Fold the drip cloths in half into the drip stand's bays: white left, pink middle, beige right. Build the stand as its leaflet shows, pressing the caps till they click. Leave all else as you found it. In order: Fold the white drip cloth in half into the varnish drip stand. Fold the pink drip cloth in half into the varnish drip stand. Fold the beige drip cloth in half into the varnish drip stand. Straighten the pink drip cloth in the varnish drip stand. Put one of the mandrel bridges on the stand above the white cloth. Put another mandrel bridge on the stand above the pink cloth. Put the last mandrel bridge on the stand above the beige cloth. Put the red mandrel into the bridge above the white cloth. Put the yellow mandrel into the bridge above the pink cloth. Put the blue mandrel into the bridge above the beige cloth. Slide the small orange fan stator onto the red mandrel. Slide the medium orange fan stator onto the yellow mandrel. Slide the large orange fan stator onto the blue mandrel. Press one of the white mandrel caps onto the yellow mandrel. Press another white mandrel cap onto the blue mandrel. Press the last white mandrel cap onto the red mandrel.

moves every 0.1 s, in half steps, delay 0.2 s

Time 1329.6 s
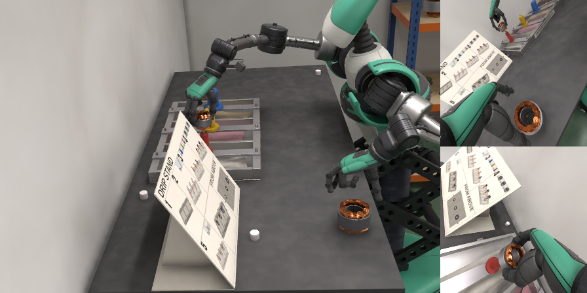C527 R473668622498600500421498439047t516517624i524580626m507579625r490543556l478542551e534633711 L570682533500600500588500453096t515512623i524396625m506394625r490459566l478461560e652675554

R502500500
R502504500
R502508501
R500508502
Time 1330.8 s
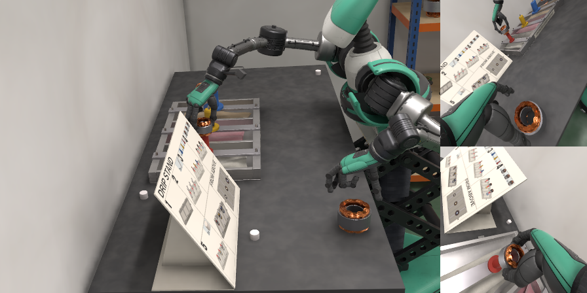C527 R473673622497600501421498439047t516517624i524580626m507579625r490543556l478542551e534635712 L570682533500600500588500453096t515512623i524396625m506394625r490459566l478461560e652675554

R502506500
R500506502
R500506502
R502508500
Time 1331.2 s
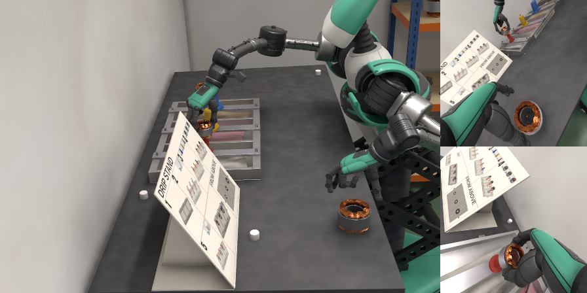C527 R473676622497600501421498439047t516517624i524580626m507579625r490543556l478542551e533636713 L570682533500600500588500453096t515512623i524396625m506394625r490459566l478461560e652675554

R502508500
R502508500
hold
hold
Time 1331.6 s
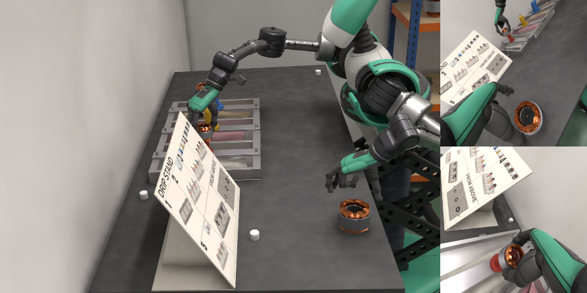C527 R473678622497600501421498439047t516517624i524580626m507579625r490543556l478542551e533637713 L570682533500600500588500453096t515512623i524396625m506394625r490459566l478461560e652675554

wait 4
R500498502
R500502502
R502506500
R502506500
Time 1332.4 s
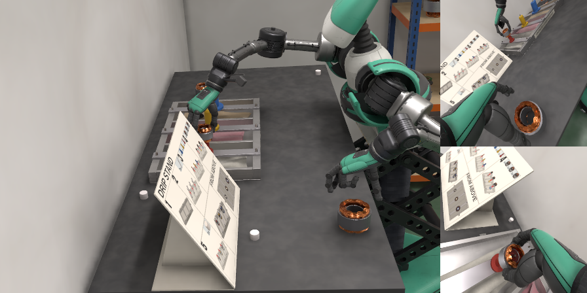C527 R473679623497600500421498439047t516517624i524580626m507579625r490543556l478542551e533637713 L570682533500600500588500453096t515512623i524396625m506394625r490459566l478461560e652675554

R502506500
R500506502
R500506502
R502508500
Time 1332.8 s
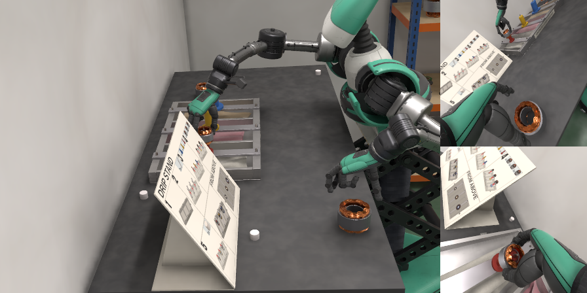C527 R473681622497600500421498439047t516517624i524580626m507579625r490543556l478542551e533639713 L570682533500600500588500453096t515512623i524396625m506394625r490459566l478461560e652675554

R502508500
R502506500
R500506502
R500506502
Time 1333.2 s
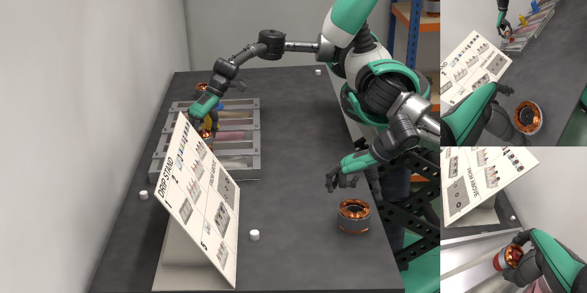C527 R473683622497600501421498439047t516517624i524580626m507579625r490543556l478542551e533639714 L570682533500600500588500453096t515512623i524396625m506394625r490459566l478461560e652675554

R502506500
R502506500
R502506500t502537488
R500506500
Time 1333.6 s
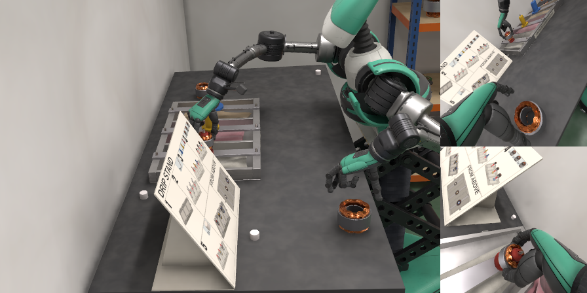C527 R473686622497600500421498439047t516517624i524580626m507579625r490543556l478542551e532641714 L570682533500600500588500453096t515512623i524396625m506394625r490459566l478461560e652675554

R500506500
R500508502
R502506501
hold
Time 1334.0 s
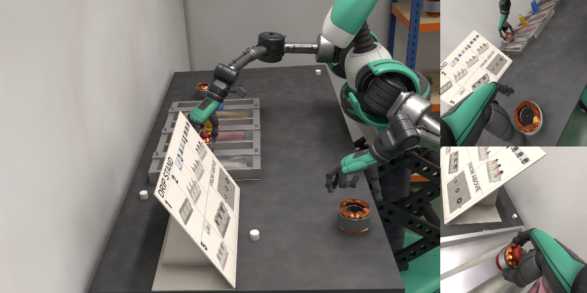C527 R473688622497600500421498439047t516517624i524580626m507579625r490543556l478542551e532642714 L570682533500600500588500453096t515512623i524396625m506394625r490459566l478461560e652675554

hold
R500502500
hold
hold
hold
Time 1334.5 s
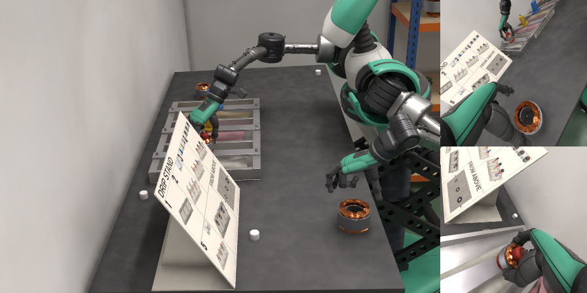C527 R473688622497600500421498439047t516518624i524580626m507579625r490543556l478542551e532642714 L570682533500600500588500453096t515512623i524396625m506394625r490459566l478461560e652675554

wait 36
Rt504536488m499481494
hold
hold
hold
hold
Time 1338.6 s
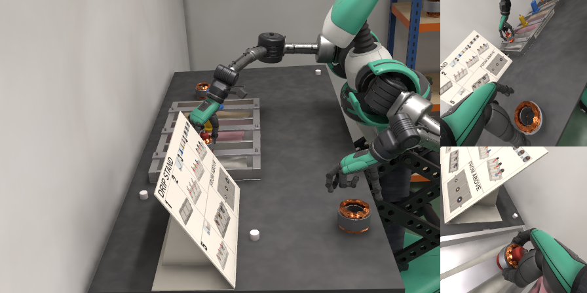C527 R473688622498600501421498439047t516518624i524580626m506579625r490543556l478542551e532642714 L570682533500600500588500453096t515512623i524396625m506394625r490459566l478461560e652675554

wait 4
R500496500
hold
hold
hold
R500496500500500500500
hold
hold
hold
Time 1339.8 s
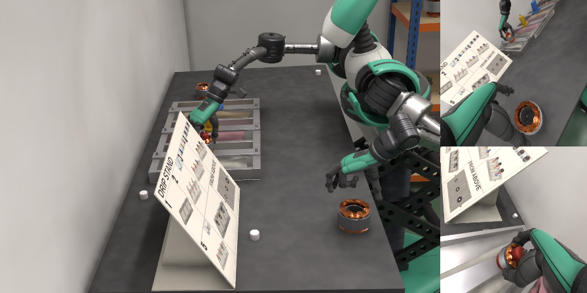C527 R473688622498600501421499439047t517517624i524580626m506579625r490543556l478542551e532642714 L570682533500600500588500453096t515512623i524396625m506394625r490459566l478461560e652675554

Rt501535490i498481497m500483495
R502500500t500517497i499491499m500491498
Rt501500500i500501500m500500501
Rt501499500m500501500
Rt500499500i500502500m500501500
Rt500499500i500502500m500502499
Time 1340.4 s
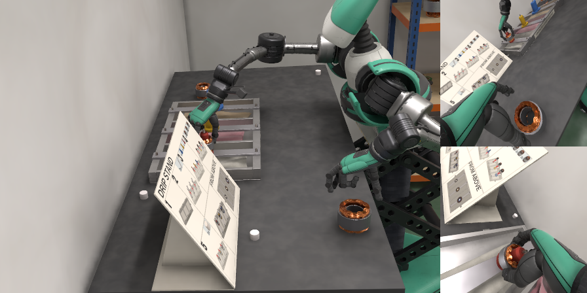C527 R473688622498600501421499439051t517515624i524582626m506581626r490543556l478542551e532642714 L570682533500600500588500453096t515512623i524396625m506394625r490459566l478461560e652675554

Rt500498500i500503500m500503500
Rt500493500i500503500m500504500r500498503l500500502
Rt499496500i500501500r500498506l500499504
Rt499493500i500505500m500506500r500498506l501497504
Rt499496500i500503500m500504500r500500502l501498505
Ri500501500m500501500r500500502l500500503
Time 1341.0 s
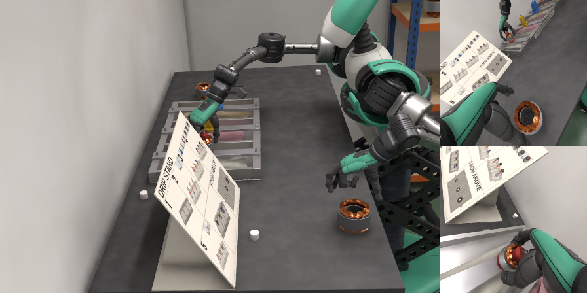C527 R473688622498600501421499439060t516510624i524585626m506585625r490541559l478541553e532642714 L570682533500600500588500453096t515512623i524396625m506394625r490459566l478461560e652675554

Rt499498500i500500499m500499500r500500502l500500503
Rt499496500i500503500m500503500r500499503
Rm500503500r500500502
Rr500500502l501500501
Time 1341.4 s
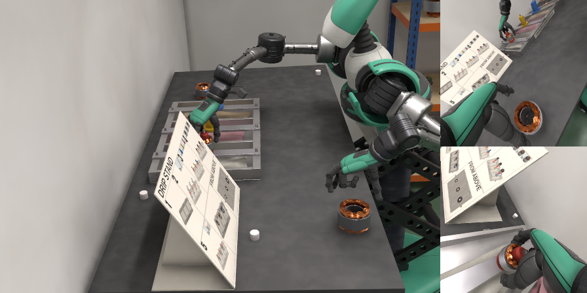C527 R473688622498600501421499439067t515506625i524588625m506588625r490540564l478539558e532642714 L570682533500600500588500453096t515512623i524396625m506394625r490459566l478461560e652675554

Rm500501500
Rt500498500i500501500m500501500
Rm500501500
R500500500499500502500
hold
R500500502500500500500
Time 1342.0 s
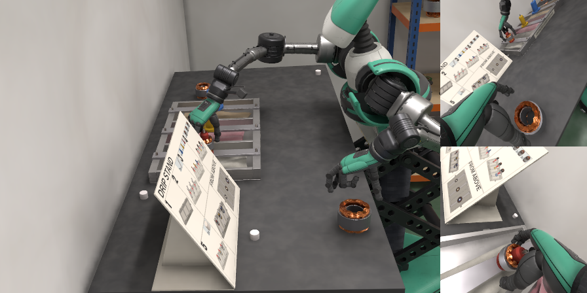C527 R473688622497600501421498439076t515501625i524592626m506592625r490540566l479539560e532642714 L570682533500600500588500453096t515512623i524396625m506394625r490459566l478461560e652675554

hold
hold
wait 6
R500480500i500501500m500501500
R500458500t500499500i500502500m500502500
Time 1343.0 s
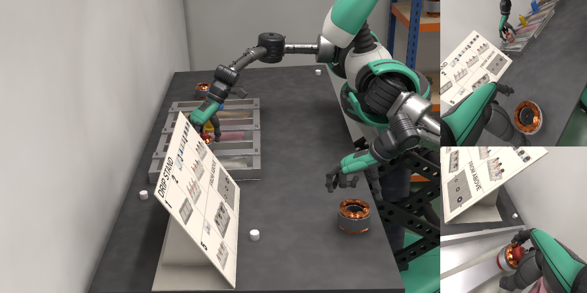C527 R473688622497600500421498439076t515501625i524592626m506592625r490540566l479539560e532642714 L570682533500600500588500453096t515512623i524396625m506394625r490459566l478461560e652675554

R500432500
R503418503t500498500i500502500m500502500
R502416516500502500500
R501426535500504498500t500498500i500502500m500502500e507460519
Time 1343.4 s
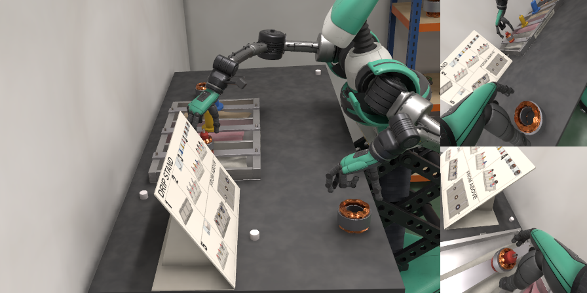C527 R473676623497600500421498439079t515500624i524594626m506594625r490540566l479539560e533637713 L570682533500600500588500453096t515512623i524396625m506394625r490459566l478461560e652675554

R501448560501506498500e508470546
R500470581501508498500e504488563
R499488591501508498500m500501500e507496575
R499494593500508498500t500499500
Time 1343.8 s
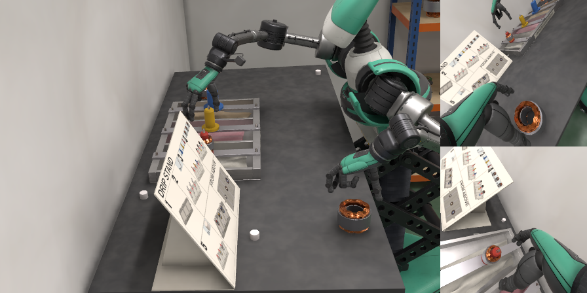C527 R473664632498600501418499442083t515498624i524596626m506596625r490540566l479539560e534632718 L570682533500600500588500453096t515512623i524396625m506394625r490459566l478461560e652675554

R501494591500508498500
R501498591501508498500i499501500m500501500
R499500591502508500500
R499502591500508500500e526504570
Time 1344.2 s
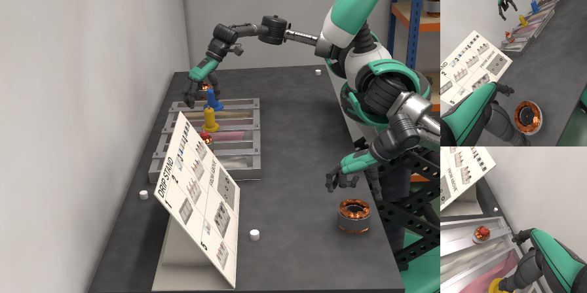C527 R473663654499600501415499448085t515497624i524596626m506596625r490540566l479539560e537632739 L570682533500600500588500453096t515512623i524396625m506394625r490459566l478461560e652675554

R499500591500508498500
R501498591501510498500t500499500
R501500591502510500500
R499500591500508500500i500501500m500501500
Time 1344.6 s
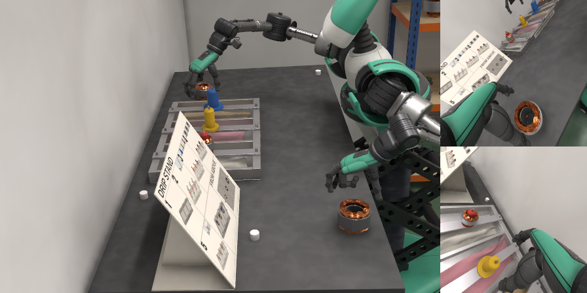C527 R472663671499600501412499453085t515497624i523597626m506597625r490540566l479539560e542633750 L570682533500600500588500453096t515512623i524396625m506394625r490459566l478461560e652675554

R499500591500508500500e536508553
R499500591500508500500e537506548
R498498589500508500500e536504542
R497500592501508498500t501499500m500501500
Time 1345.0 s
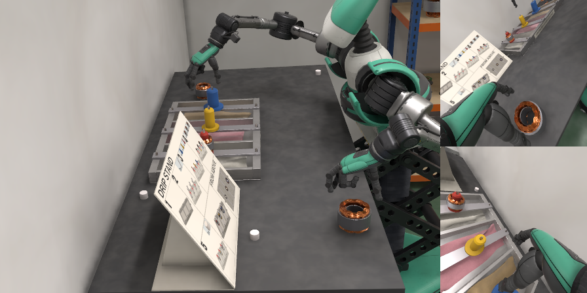C527 R472663694498600501409499459087t514496624i523598626m506598625r490540566l479539560e551636765 L570682533500600500588500453096t515512623i524396625m506394625r490459566l478461560e652675554

R497500592501508498500
R496500590500510500500i500501500
R494502590500510500500
R494504590500508500500m500501500
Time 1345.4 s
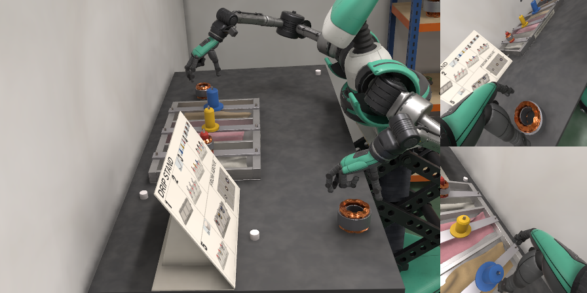C527 R471663713499600501406500465089t515495624i523598626m506598625r490540566l479539560e559639773 L570682533500600500588500453096t515512623i524396625m506394625r490459566l478461560e652675554

R492508591500508500500e533504525
R492512591502510500500t500499500
R492514591502510500500
R492518589500510500500i500501500m500501500
